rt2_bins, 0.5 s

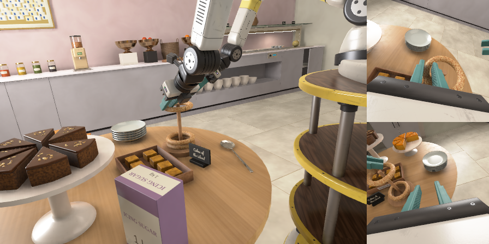R 694 -222 830, 66 49 -57, 60 -80 0, 36. L 721 15 828, 61 -52 -60, -64 -76 0, 21. Camera 442 743 1021, 28 -91 -32, -96 -27 -7

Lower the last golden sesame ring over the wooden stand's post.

0 128 128 128 128 128 128 171 128 129 57 128 128 128 216
